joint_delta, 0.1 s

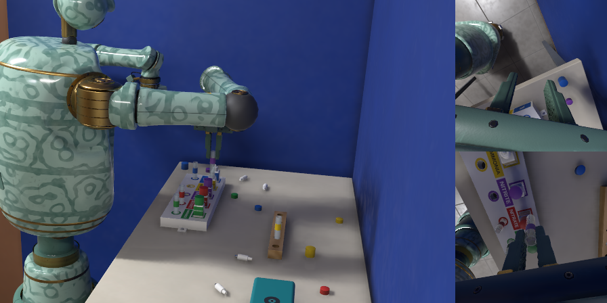R joints 94 30 -89 107 125 -111 62, 430 -97 181, 0 0 -100, 78 -62 0, 15. L joints 87 66 -82 120 124 -113 13, 401 301 176, 0 1 -100, 98 21 0, 40. Torso joints 372. Base. Camera -371 -1536 731, 48 82 -31, 87 -49 5

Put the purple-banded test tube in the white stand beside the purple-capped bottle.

R470418492494460517566485 L499500500500499501500500 B500500500
